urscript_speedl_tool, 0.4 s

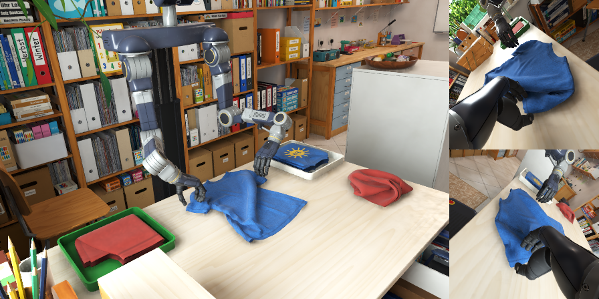R -162 673 1138, 4 100 3, 82 -5 56, 37, tips 15 21 124, 21 72 125, 4 73 126, -12 73 121, -28 75 109. L 134 673 1356, -4 100 -3, 69 5 72, 36, tips 15 -21 124, 21 -72 125, 4 -72 125, -13 -73 122, -27 -75 109. Base. Camera 717, -2 38 92, 100 5 0

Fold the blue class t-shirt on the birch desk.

speedl(in_tool([-0.001, 0.000, 0.041, 0.01, 0.00, 0.00]), a=5) # right
rq_move(157) # right
set_thumb([0.000, 0.000, 0.000]) # right
set_index([0.000, 0.000, 0.000]) # right
set_middle([0.000, 0.000, 0.000]) # right
set_ring([0.000, 0.000, 0.000]) # right
set_little([0.000, 0.000, 0.000]) # right
speedl(in_tool([-0.003, -0.002, 0.041, 0.00, -0.01, 0.00]), a=5) # left
rq_move(159) # left
set_thumb([0.000, 0.000, 0.000]) # left
set_index([0.000, 0.000, 0.000]) # left
set_middle([0.000, 0.000, 0.000]) # left
set_ring([0.000, 0.000, 0.000]) # left
set_little([0.000, 0.000, 0.000]) # left
set_base([0.000, 0.000, 0.000])
